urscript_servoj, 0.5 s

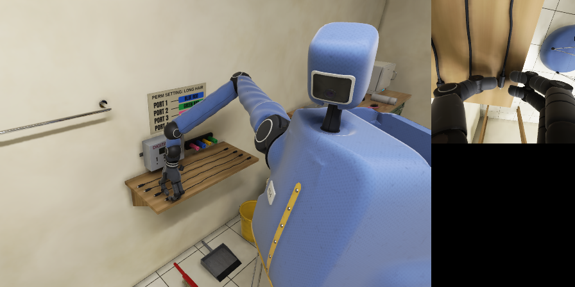R joints 29 97 -55 123 -58 -7 -16, 457 -608 898, 10 7 -99, -65 76 -1, 20, tips 0 -22 158, 15 21 160, -15 21 160. Torso joints 791. Base. Camera 417 520 1778, -15 -88 -45, -99 15 3
servoj([0.5093, 1.6939, -0.9560, 2.1415, -1.0102, -0.1268, -0.2710])
rq_move(221)
set_thumb([0.000, -0.022, 0.158])
set_index([0.015, 0.021, 0.160])
set_middle([-0.015, 0.021, 0.160])
set_torso([0.791])
set_base([0.000, 0.000, 0.0000])

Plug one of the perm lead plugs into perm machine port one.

servoj([0.4957, 1.6584, -0.9561, 2.1124, -1.0326, -0.1433, -0.2781])
set_base([0.000, 0.000, 0.0003])
